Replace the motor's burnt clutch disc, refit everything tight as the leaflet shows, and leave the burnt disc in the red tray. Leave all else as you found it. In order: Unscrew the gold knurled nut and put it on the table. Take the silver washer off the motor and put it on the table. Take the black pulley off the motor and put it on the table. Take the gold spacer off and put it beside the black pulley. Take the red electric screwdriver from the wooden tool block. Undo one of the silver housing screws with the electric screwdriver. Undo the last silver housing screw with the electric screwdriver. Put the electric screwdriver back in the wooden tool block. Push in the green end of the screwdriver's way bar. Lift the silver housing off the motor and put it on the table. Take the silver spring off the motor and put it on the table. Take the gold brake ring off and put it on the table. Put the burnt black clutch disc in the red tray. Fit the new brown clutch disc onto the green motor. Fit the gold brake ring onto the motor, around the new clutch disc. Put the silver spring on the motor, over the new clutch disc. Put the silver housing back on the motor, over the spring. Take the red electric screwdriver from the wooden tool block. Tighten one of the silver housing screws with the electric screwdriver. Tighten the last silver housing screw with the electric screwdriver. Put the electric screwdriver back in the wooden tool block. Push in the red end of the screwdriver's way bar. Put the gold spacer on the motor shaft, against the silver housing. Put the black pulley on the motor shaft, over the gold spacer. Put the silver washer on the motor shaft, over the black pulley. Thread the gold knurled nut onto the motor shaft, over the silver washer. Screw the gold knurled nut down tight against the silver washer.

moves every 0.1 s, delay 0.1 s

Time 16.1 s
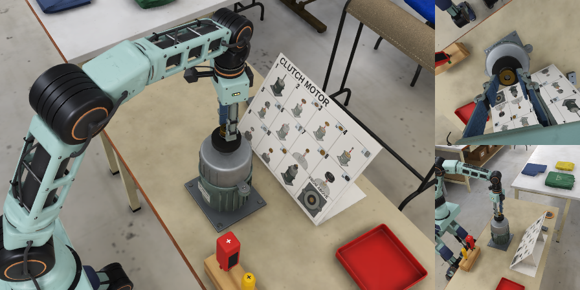C552 R507703426500600500471500596042e447617364

R500500500500544500500
R500499500500553500500
R500499500500556500500
R500500500500555500500
R500501500500555501500
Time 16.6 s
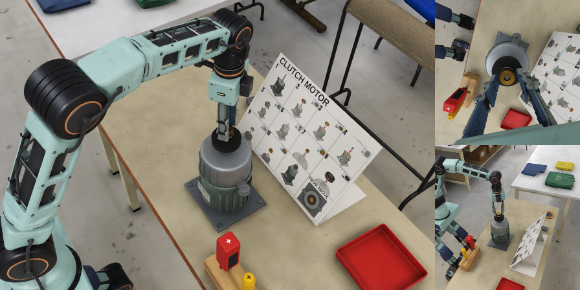C552 R507703426500600500546500589042e444617366

R499500500500554501500
R500500500499555500500
R500500500499555500500
R500500500500555500500
R500500500500556500500
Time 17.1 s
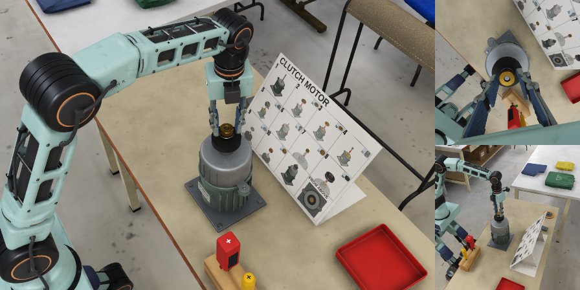C552 R507703426500600500600500506042e442616370

R500500500500556500500
R500500501500554500500
R500500500500554500500
R500500500499555501500
R500500500500555501500
